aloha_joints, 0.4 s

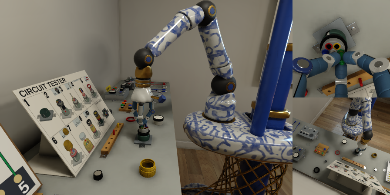R joints -22 21 14 109 -6 50 6, 416 234 93, 1 1 -100, 84 54 1, 4, tips 0 -10 146, 10 5 146, -9 5 147. Torso joints 510. Base. Camera 301 856 390, 15 -94 -29, -99 -17 3
[-0.383, 0.363, 0.236, 1.910, -0.107, 0.872, 0.097, 0.03, 0.000, -0.010, 0.146, 0.010, 0.005, 0.146, -0.009, 0.005, 0.147, 0.510, 0.000, 0.000, 0.000]

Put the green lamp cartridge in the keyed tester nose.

[-0.383, 0.364, 0.236, 1.910, -0.107, 0.870, 0.097, 0.08, 0.000, -0.013, 0.146, 0.012, 0.007, 0.147, -0.011, 0.006, 0.147, 0.510, 0.000, 0.000, 0.000]
